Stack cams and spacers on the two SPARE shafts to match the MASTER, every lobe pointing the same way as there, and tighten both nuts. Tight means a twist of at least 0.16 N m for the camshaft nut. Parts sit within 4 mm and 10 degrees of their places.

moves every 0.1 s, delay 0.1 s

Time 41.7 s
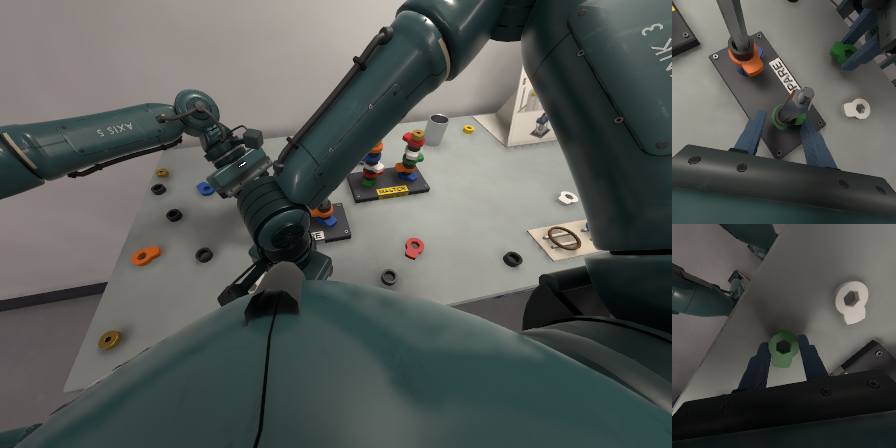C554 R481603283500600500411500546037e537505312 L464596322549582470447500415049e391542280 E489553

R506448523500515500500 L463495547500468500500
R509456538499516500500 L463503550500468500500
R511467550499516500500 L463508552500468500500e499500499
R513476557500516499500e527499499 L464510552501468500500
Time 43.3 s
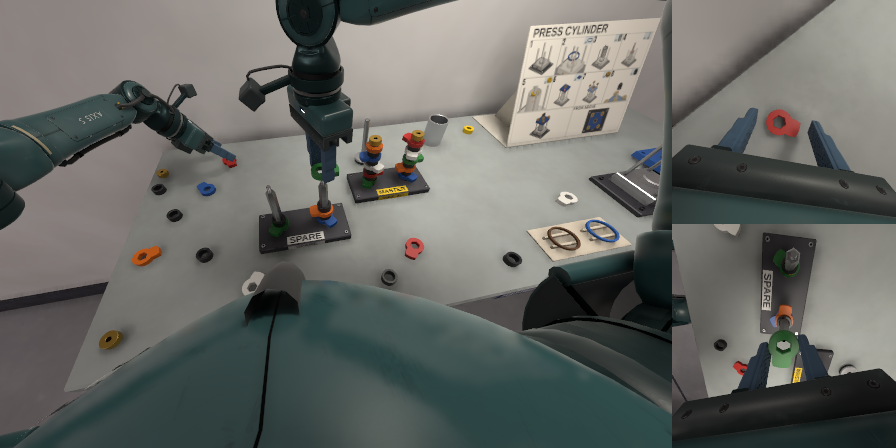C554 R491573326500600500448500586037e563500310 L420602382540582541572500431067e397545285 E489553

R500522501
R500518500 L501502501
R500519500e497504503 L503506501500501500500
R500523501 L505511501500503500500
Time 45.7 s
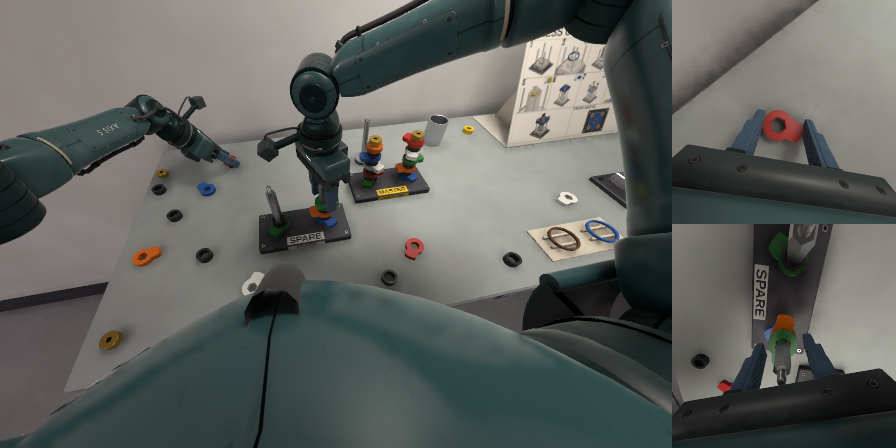C554 R491590326499600499445500583049e561508314 L423608382539582541573500431049e398547285 E489553

R501449496494487507500e518489491 L528470478501484499500
R508461487492484508500 L533472473500483499500e492449488
R519482475489480510500 L535473470499481499500
R528505466488478510500 L535475467499480499500
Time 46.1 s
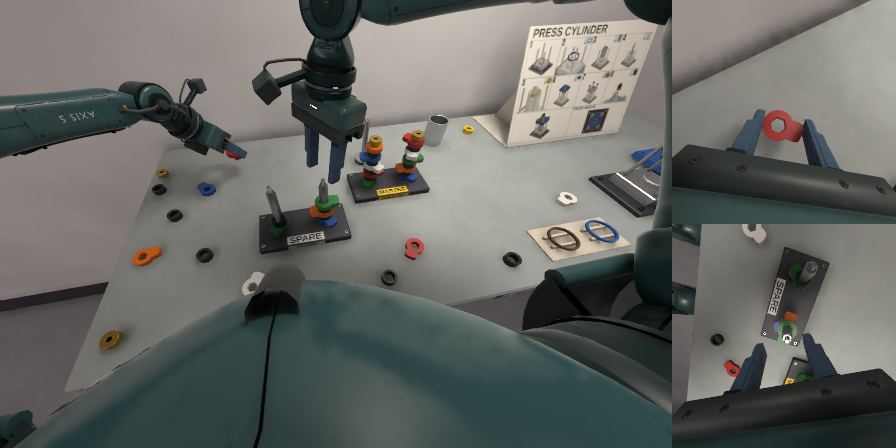C554 R492571324489599489430500571049e571504311 L434595373528582551587501450049e390529279 E489553

R530523464489480508500 L533478464499480499500e506465492
R530535464489482506500 L530478461499480499500e504477493
R532540464489483505500 L529477458499479499500
R534541464488483505500 L530477456499478499500
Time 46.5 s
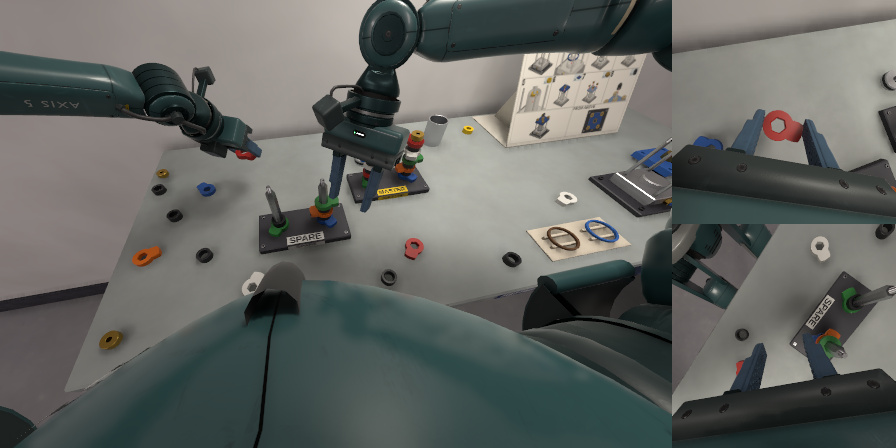C554 R504578309483594469412500547049e587516310 L447585358512582556597501478049e392512275 E489553

R534542464488482504500 L530478453499478499500
R531539467489483503500e517526494 L528479452500478499500e526472501
R524533474490487502500e510519496 L527481452499478499500e532471502
R516525483493491501500 L525485455499479500500e534475503
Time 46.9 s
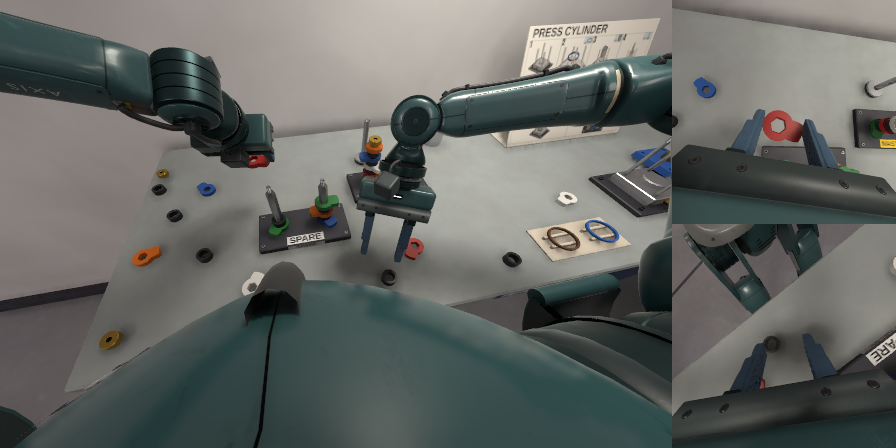C554 R519596293488585449403500523049e597529307 L459575338495581558600500509049e400501274 E489553

R508513493 L519494464499482500500e531484505
R502504498499499500500 L513501475499487500500
L507502488499493500500
hold
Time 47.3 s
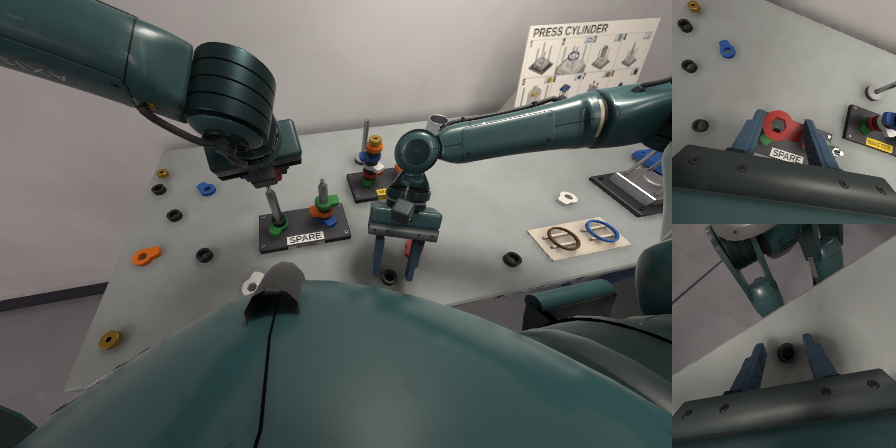C554 R523603289492582443401500515049e598533307 L467571322480581555594500535049e412492276 E489553

L501500500
hold
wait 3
L501499500
hold
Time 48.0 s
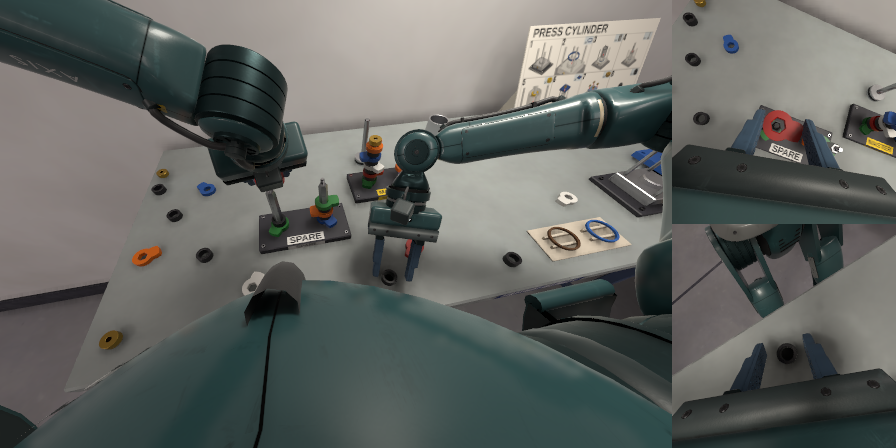C554 R523603289492582443401500515049e598533307 L467571322479582554593500537049e414492276 E489553

hold
L499512500
L498523500
L498524501
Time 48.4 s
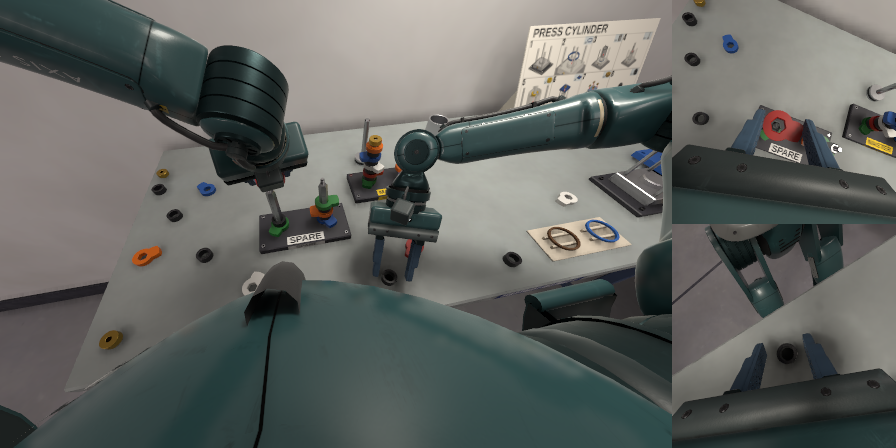C554 R523603289492582443401500515049e598533307 L467573322479582554593500537049e414493277 E489553

L499521501
R500505501 L500526500
R501510503 L500533500e508515514
R501513502 L500534500e509516514
